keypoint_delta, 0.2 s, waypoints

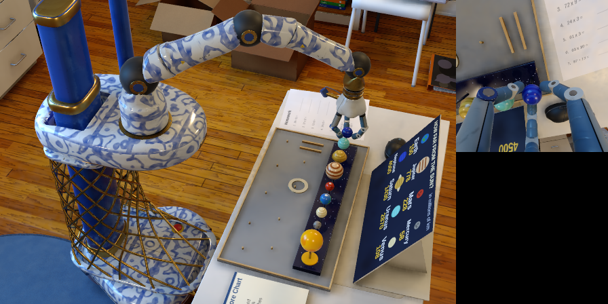R 331 1281 1421, 0 100 1, 91 0 42, 31, tips 0 -24 147, 20 12 147, -21 12 147. Camera 1378, -2 69 72, 100 3 0

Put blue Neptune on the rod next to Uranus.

R497483497488500496511500506t500492500i507504500m493504500
